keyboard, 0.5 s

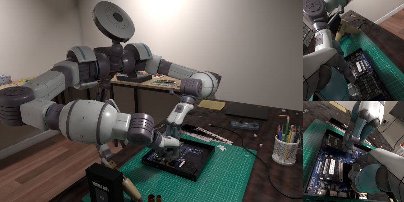R 53 513 735, 8 100 6, 80 -10 59, 0, tips 44 96 117, 41 138 148, 8 50 80. L 89 468 862, -3 100 0, 52 2 86, 22, tips 21 -28 153, 24 -86 155, 9 -56 79. Base. Camera 1273, -1 31 95, 100 3 0

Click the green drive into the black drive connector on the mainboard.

R> f4 index 0 -2 1 L> a1 f17 x15
